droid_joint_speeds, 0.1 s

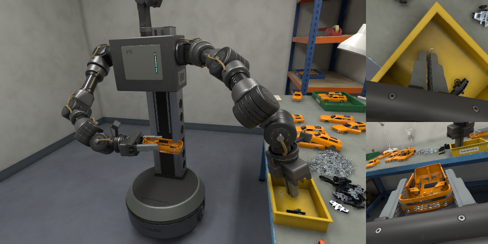R joints 52 1 -71 65 -28 33 -140, 494 219 84, -17 98 4, 99 17 0, 55. L joints 89 34 -146 27 -67 32 33, 565 657 17, -14 28 -95, 86 52 3, 4. Torso joints 629. Camera 1103 530 424, -88 -30 -36, -30 95 -5

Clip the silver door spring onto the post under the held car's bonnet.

[-0.01, 0.03, 0.01, 0.07, 0.00, -0.03, 0.00, 0.59, 0.37, 0.17, 0.23, 0.39, -0.29, -0.37, -0.11, 1.00, -0.001]
